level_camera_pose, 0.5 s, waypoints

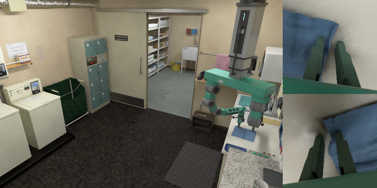R 1306 1361 1967, -2 100 -4, -54 -4 -84, 21. L 1175 1361 2052, -2 100 -3, 54 4 84, 21. Base. Camera 1359, 0 40 91, 100 0 0
R827840742498600496446496416021 L794840763498600497554504584021 B500500500

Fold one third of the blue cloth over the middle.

R826842741498600496446496416000 L794842763497600497554504584000
